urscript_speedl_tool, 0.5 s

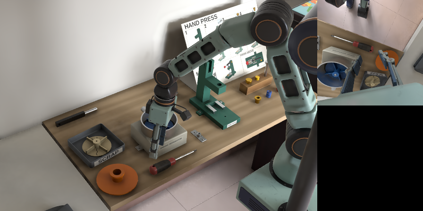R 31 1050 1097, -8 100 -6, -31 -8 -95, 62. Base. Camera 1949, 2 63 78, 100 -3 0

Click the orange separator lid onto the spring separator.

speedl(in_tool([-0.054, 0.049, -0.031, -0.56, -0.20, 1.53]), a=5)
rq_move(127)
set_base([0.000, 0.000, 0.000])
